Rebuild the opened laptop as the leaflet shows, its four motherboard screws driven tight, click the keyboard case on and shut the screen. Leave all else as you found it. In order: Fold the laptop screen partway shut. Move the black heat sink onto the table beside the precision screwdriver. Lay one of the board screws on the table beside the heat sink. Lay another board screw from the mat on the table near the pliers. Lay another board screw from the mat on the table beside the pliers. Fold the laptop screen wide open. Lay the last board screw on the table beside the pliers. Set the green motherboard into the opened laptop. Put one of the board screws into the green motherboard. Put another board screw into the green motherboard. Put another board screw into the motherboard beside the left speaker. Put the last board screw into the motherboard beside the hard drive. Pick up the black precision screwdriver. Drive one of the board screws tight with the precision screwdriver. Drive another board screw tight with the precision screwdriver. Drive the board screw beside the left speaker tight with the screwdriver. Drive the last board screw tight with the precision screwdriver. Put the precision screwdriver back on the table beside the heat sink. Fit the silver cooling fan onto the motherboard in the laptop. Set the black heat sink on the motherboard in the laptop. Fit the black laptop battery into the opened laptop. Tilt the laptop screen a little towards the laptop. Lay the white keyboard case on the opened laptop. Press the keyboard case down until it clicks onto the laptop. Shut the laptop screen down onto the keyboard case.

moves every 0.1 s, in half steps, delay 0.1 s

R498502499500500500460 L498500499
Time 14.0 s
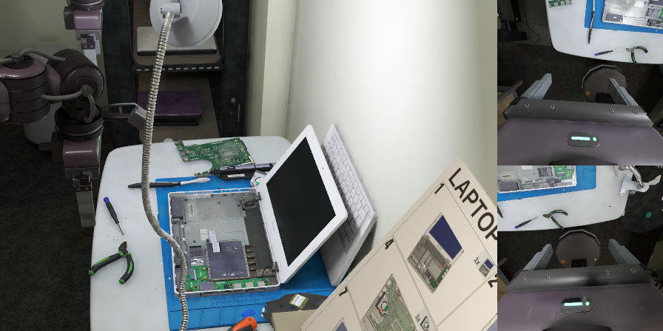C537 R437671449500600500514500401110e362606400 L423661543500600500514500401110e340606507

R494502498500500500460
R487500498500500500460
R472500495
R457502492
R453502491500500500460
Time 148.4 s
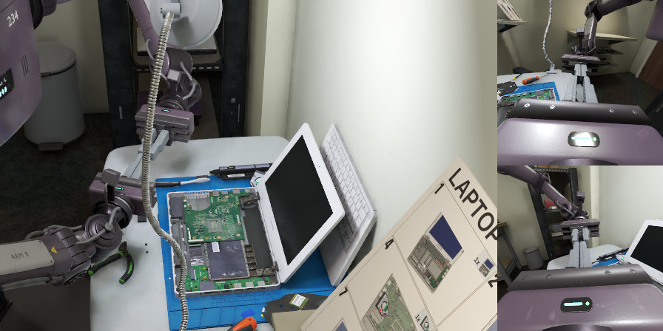C537 R452688503525491596597500475001e403648383 L452688503475509404403500525011e429633622

L498502500
hold
L500502500
L500502500500500500497
hold
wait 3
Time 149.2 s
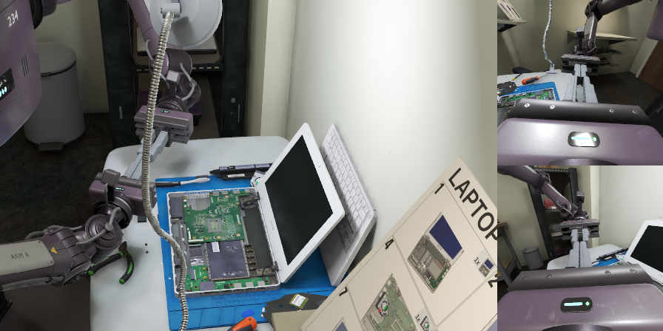C537 R452688503525491596597500475001e403648383 L452688503475509404403500525011e430633622

L500502500498500500497
hold
L500502500500500500500
hold
hold
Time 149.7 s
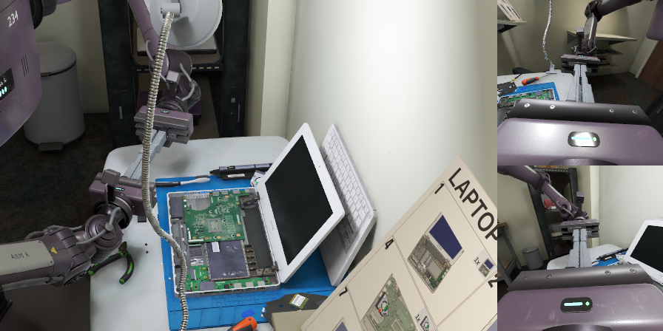C537 R452688503525491596597500474001e403648383 L452688503475508404403500525003e430633622

R500502504500498500513
hold
hold
hold
hold
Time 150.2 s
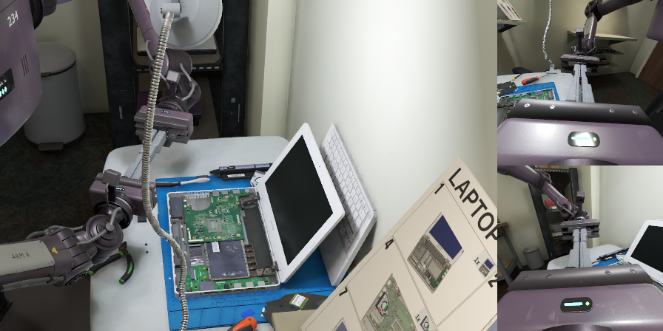C537 R452688503525491596597500475001e403648383 L452688503475509404403500525003e430633622

hold
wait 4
R500502500 L500502504
R498502494 L500502508
R496504488498500500500 L506504516500500498500
R496508484494502502500 L510504522502502496500
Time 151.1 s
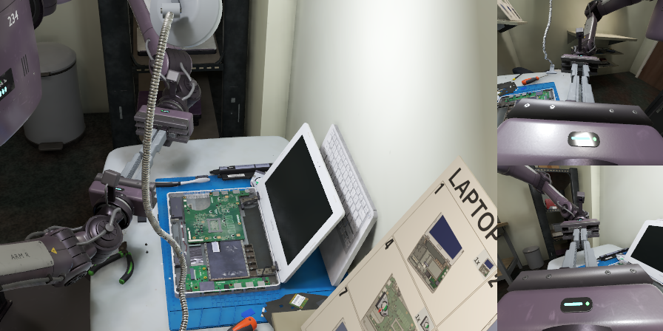C537 R451688502525491597597500475014e403648382 L452688503475508404403500525003e429633622

R496514482488502504500 L516508524508506492500
R496520486480500506500 L520514520512510488500
R500524492474500507500 L524520516516514482500
R502528498470500509500 L526522511520518478500
R502528500466500509500 L528524509522518476500
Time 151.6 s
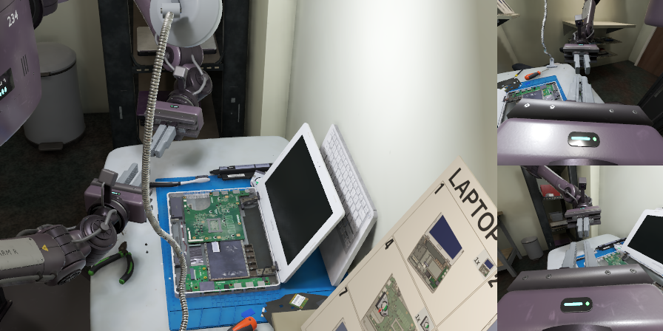C537 R451692498526506596597500474014e400642379 L456690509469519407406507532003e430631622

R502528498466500511500 L528526509522518476500
R502530498466502511500e516462500 L528526511522518476500
R502530500466502509500 L530526511522518476500
R502528500466500509500 L530526511522518476500e541472471
R500526498464500511500 L528524511522518476500e537470467
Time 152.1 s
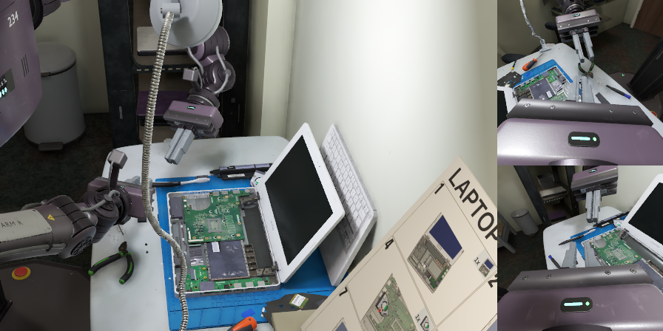C537 R451700497524542587596501473014e405632380 L465697511461549422417518553003e442625614

R500526496464500511500 L530524511522518476500e537472467
R500528498466500511500 L530524511522518476500e535472463
R500526498466502511500 L530524511522518476500e533472463
R500526496466502509500 L532524511522518476500e533468461
R500526496466500509500 L532522511520518476500
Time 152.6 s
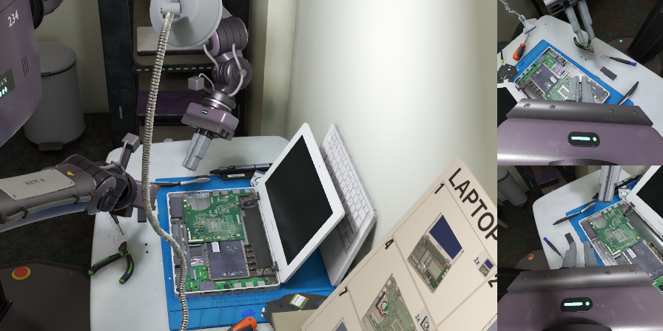C537 R451707496519568570596502472014e414625385 L472703514462570440431521569003e450619606

R500526494464500511500 L532524513522518476500
R500524494464502511500 L532524513522518476500
R498522494466502509500 L532520513522518476500e521484464
R498522494466500509500 L532520513522518476500e519490466
R498522496466500511500 L532520511520518476500
